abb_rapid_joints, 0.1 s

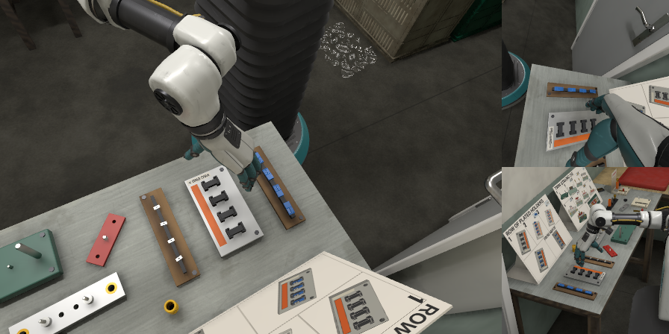R joints -2 66 108 73 -76 -30, 378 -454 133, -18 -23 -96, 69 67 -29, 96, tips 15 -12 123, 21 106 124, 4 106 125, -13 107 122, -28 104 102. Torso joints 397. Base. Camera 625 -629 684, -33 35 -88, 62 78 8
MoveAbsJ [-2.3,65.5,107.6,73.4,-75.8,-29.8], vmax, fine, tool0;
g_MoveTo 96.0;
Set_thumb [15.0,-12.1,123.1];
Set_index [21.1,105.7,124.2];
Set_middle [4.0,106.3,125.3];
Set_ring [-12.5,106.7,121.6];
Set_little [-28.2,104.4,102.2];
Set_torso [397.1];
Set_base [0.0,0.0,0.0];

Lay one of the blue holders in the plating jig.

MoveAbsJ [0.2,59.6,105.5,77.4,-80.2,-43.4], vmax, fine, tool0;
